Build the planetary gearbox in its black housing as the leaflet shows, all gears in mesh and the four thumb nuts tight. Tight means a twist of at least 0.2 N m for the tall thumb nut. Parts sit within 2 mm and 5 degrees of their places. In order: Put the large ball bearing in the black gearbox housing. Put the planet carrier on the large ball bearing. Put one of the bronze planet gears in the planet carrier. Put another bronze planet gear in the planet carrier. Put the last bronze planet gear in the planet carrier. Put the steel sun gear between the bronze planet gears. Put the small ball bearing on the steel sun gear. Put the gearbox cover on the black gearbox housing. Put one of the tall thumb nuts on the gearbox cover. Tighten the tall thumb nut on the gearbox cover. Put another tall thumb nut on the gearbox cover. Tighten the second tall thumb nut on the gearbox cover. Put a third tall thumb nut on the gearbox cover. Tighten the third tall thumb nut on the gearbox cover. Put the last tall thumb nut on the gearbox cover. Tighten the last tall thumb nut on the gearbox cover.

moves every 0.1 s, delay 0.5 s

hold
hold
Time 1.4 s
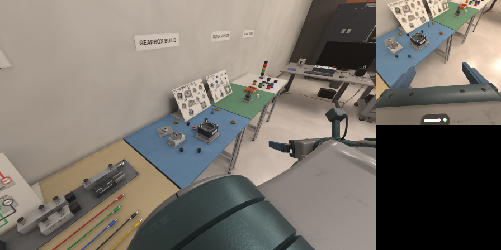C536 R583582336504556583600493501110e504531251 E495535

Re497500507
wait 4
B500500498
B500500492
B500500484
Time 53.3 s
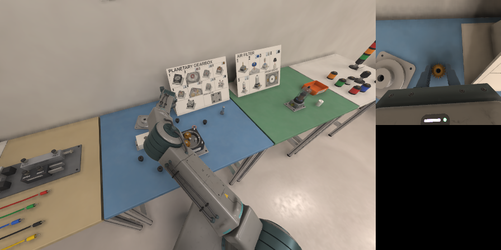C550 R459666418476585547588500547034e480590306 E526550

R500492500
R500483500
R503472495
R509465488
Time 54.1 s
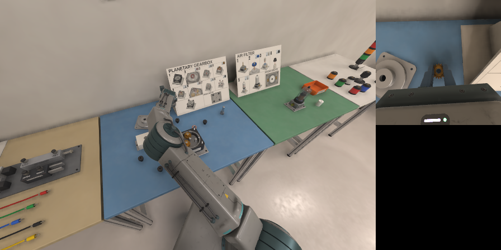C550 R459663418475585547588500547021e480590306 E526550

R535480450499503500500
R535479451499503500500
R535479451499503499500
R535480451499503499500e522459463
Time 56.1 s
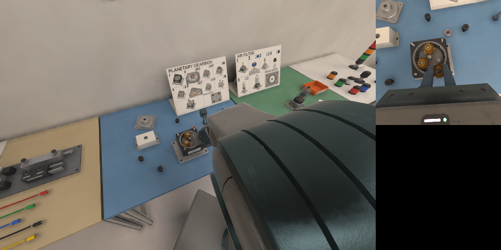C550 R510640344482585549594500533021e516526254 E526550

R494503519500506500500
R496504513500505500500
R498506506
R500507501
R501508500
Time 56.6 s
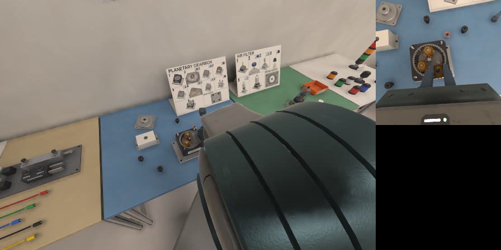C550 R509640347484585551595500531021e512527255 E526550

R500508499
R499508499500500500507
R499508500
R499510500
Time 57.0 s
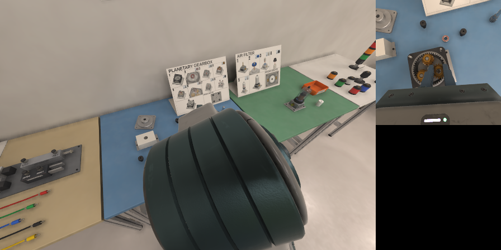C550 R508642352487585551597500525021e504532258 E526550

R500511500
R501512500e491508507
R501509501e494506506
Re498502503
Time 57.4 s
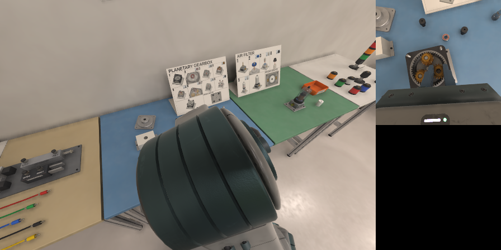C550 R508645352487585551597500525021e501533261 E526550

hold
hold
hold
R501499501501500500510
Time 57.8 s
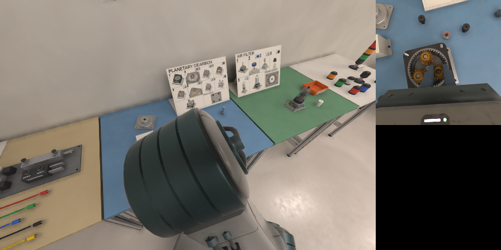C550 R507649352487585551597500525021e498536263 E526550

R501499501501500500509
hold
hold
R499496500
R499490500
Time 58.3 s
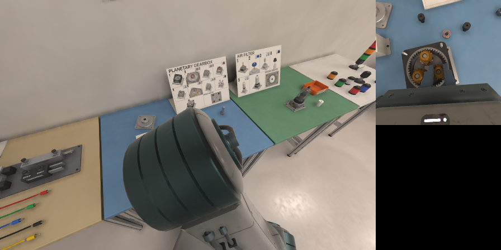C550 R507650352487585551597500525021e497537264 E526550

R501480501
R503470503
R510469512499501500514
R520480526499503500500
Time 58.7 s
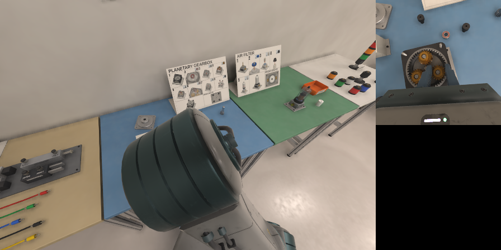C550 R508650352487585552597500525030e497536263 E526550

R530495540499505499500e488514530
R536505549499506499500e486521546
R540508552499507500500e488525553
R541510553499507500500e492529556
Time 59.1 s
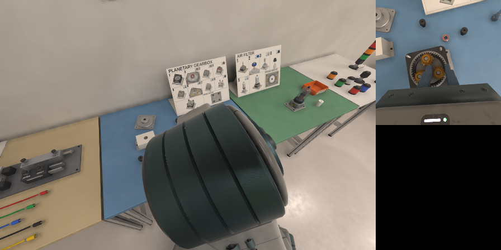C550 R508642353487585552597500525030e505532260 E526550

R541511554500507500500e498531555
R541510554500507500500e503532554
R540510554500507500500e508534552
R540510554500507500500
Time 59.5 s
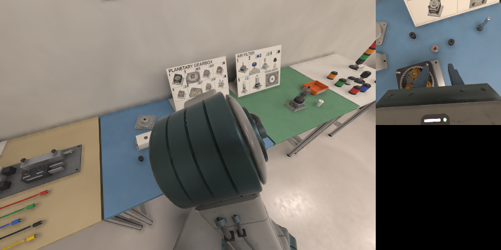C550 R518638367490585551598500519044e502535269 E526550

R540510553500507500500
R538509551500506500500
R532508543500505500500
R523505531501504500500
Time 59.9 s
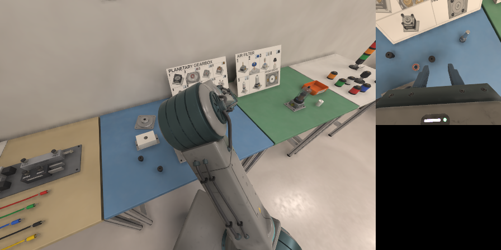C550 R535642388495586551600500509044e500548292 E526550

R513502518
R504500508501501500500
hold
hold
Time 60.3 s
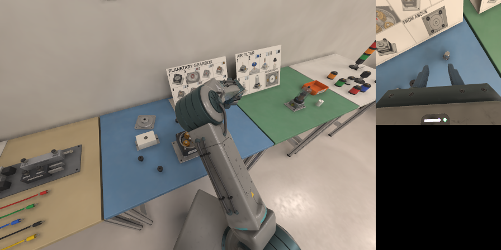C550 R551646409500587550600500500044e506563312 E526550

hold
hold
hold
R499506502500500500484
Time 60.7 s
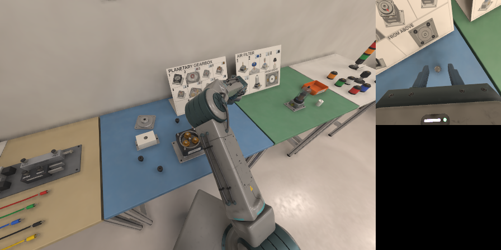C550 R558648418502587550600500496044e511570319 E526550

R498514503
R498520503
R499521502
R500520501
R500518500e503505504
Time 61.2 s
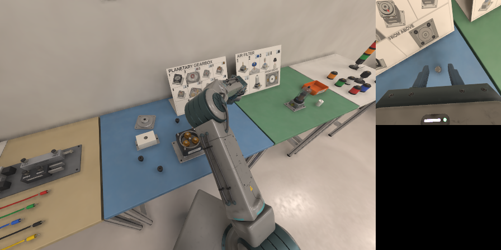C550 R558648418502587550600500496044e511570319 E526550

R500511500
R500503500500500500472
R500500500
hold
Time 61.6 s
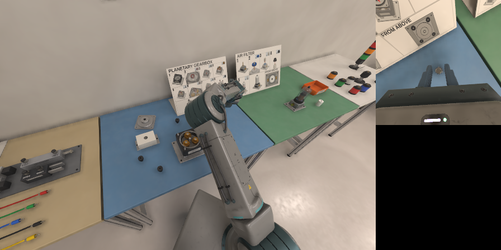C550 R557656419502587550600500496028e511574321 E526550

hold
R499498498
R495489493500498500500
R489478485500497500500
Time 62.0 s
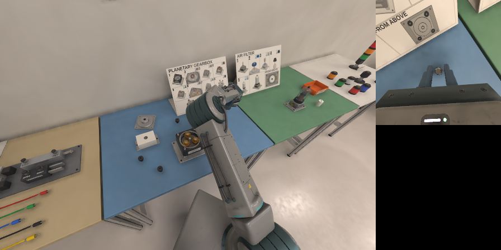C550 R557660420502587550600500496014e512575322 E526550

R478472472500495500500
R470472460500493500500
R465474455500492500500
R465474454500492500500e487459456
R465475454499492500500
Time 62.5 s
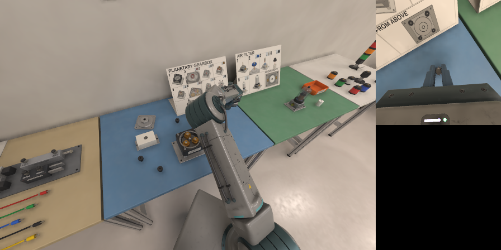C551 R556659418502587550600500497014e511574321 E526550

R465474454499492500500
R465475453499492501500
R465475454500492500500
R465478454500492500500e505470447
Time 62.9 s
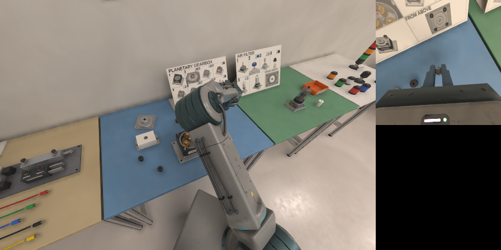C550 R546648405498586550600500505014e504560308 E526550

R464481453500492500500
R464488452499492500500
R464493452499491500500
R464499453500491500500e515483458
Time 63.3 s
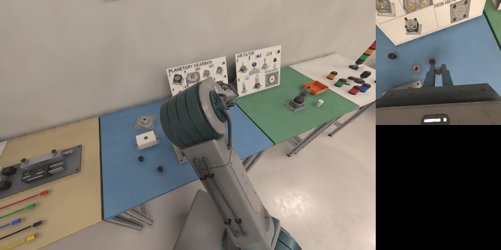C550 R531638386492587549599500517014e501545288 E526550

R467502457500492500500e517485464
R475504467500494500500e513491474
R483503479e507496484
R492501490e503498493
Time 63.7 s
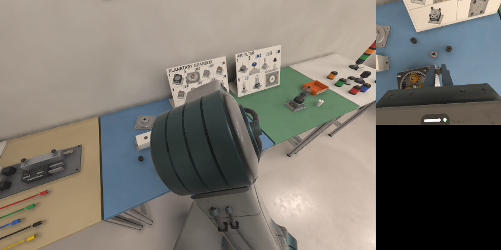C550 R517630367486586548596500527014e503534267 E526550

Re501499498
hold
R500500500500499500500
hold
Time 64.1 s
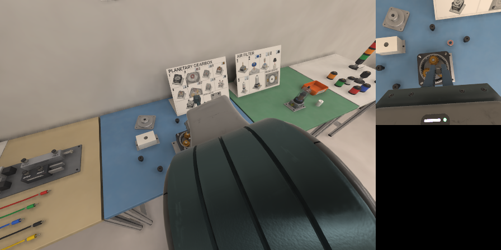C550 R504631351482586547593499538014e508528252 E526550

hold
hold
hold
Re509497503
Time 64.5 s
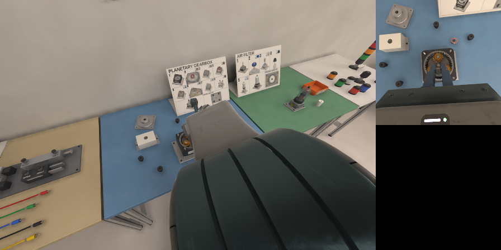C550 R502631348481587546592500538014e510528250 E526550

Re515495504
R499501504500503501500
R496503510500510500500
R493506513500513500508
R494507510500510500500
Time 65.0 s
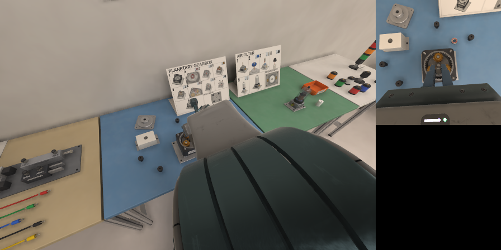C550 R502631348481587546592500539014e510528250 E526550

R499508506500505500500
R501508502
R500509500
R501509500
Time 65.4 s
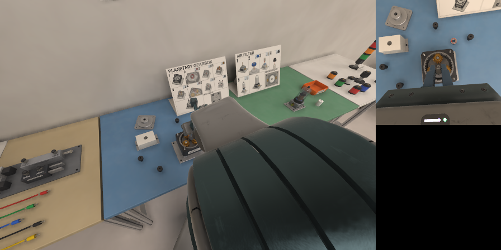C550 R501632350484587547595500531014e505530252 E526550

R501510500
R500511500
R500512499
R500511499
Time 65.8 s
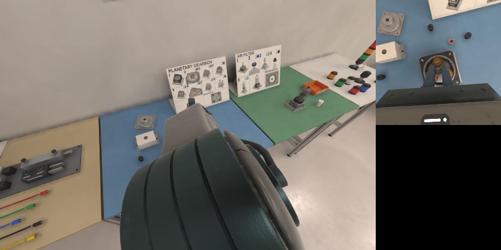C550 R500635353488587548597500525014e501532253 E526550

R501509500
hold
hold
hold
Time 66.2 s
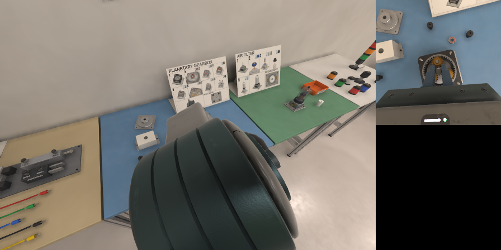C550 R500639353488587548597500525014e502532257 E526550

R500500500500500500510
R500500500500500500509
hold
hold
